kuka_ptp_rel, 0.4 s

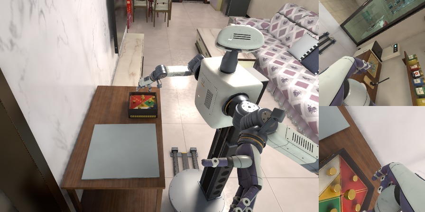R joints -46 42 38 134 26 -64 14, 327 -504 180, 0 -34 -94, 99 -14 6, 49, tips 15 3 125, 15 91 126, 6 44 74, -10 39 65, -22 39 58. L joints 83 110 -45 136 -128 84 -12, 400 528 636, 99 11 -7, 13 -92 36, 96, tips 15 12 123, 21 -106 124, 4 -106 125, -13 -107 122, -28 -104 102. Torso joints 807. Base. Camera 611 708 1048, -25 -73 -63, -96 29 5

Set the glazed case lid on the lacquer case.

R: PTP_REL {A1 -2.33, A2 0.20, A3 5.42, A4 5.44, A5 3.50, A6 -4.57, A7 0.60}
R: GRIP(49.8)
L: PTP_REL {A1 -0.06, A2 -0.16, A3 0.08, A4 -0.01, A5 -0.06, A6 0.15, A7 0.02}
